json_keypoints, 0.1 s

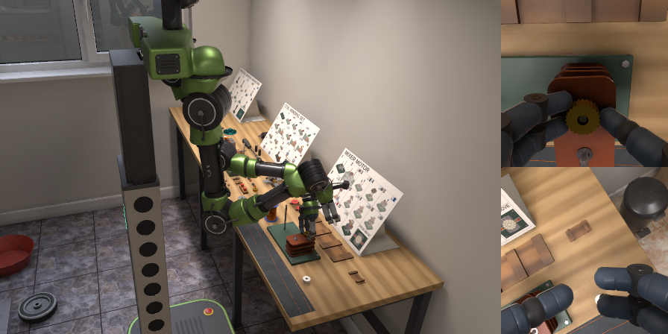R 475 -334 285, 41 -13 -91, -41 -91 -6, 16, tips 0 -17 129, 12 16 131, -12 16 131. L 479 -162 93, 0 1 -100, -9 -100 -1, 22, tips 0 20 145, 12 -19 147, -12 -19 146. Base. Camera -197 -1322 1074, 31 83 -47, 94 -34 3
{"right": {"points": [426.2, -318.7, 393.7, 482.2, -317.6, 286.1, 467.5, -349.9, 284.0], "thumb": [0.0, -16.8, 129.4], "index": [11.5, 15.7, 130.6], "middle": [-11.5, 16.0, 130.7]}, "left": {"points": [479.0, -162.9, 212.5, 476.6, -182.8, 92.3, 480.6, -140.6, 92.7], "thumb": [0.0, 20.4, 144.8], "index": [11.5, -18.7, 146.5], "middle": [-11.5, -19.5, 146.3]}, "base": [0.0, 0.0, 0.000]}

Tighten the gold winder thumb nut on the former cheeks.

{"right": {"points": [426.4, -318.9, 393.6, 482.4, -317.7, 285.9, 467.7, -350.2, 283.9], "thumb": [0.0, -16.1, 129.3], "index": [11.5, 15.8, 130.5], "middle": [-11.5, 16.1, 130.6]}, "left": {"points": [479.5, -162.2, 212.6, 489.1, -180.5, 92.6, 469.4, -143.6, 92.6], "thumb": [0.0, 20.9, 144.2], "index": [11.5, -18.3, 146.6], "middle": [-11.5, -18.4, 146.1]}, "base": [0.1, 0.0, 0.000]}
